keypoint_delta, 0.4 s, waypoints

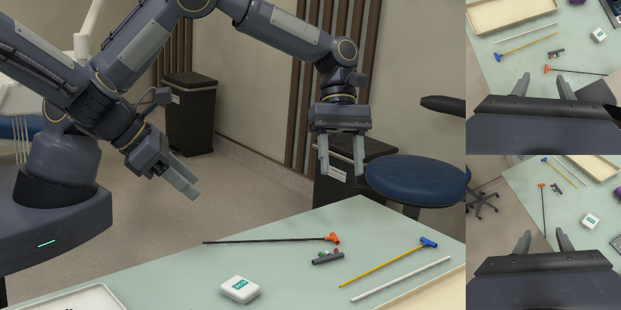R -55 398 896, 72 68 9, 12 0 -99, 51. L 221 388 981, 4 82 -57, -99 -4 -13, 55. Camera 513, 2 35 94, 100 -4 0

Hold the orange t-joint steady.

done
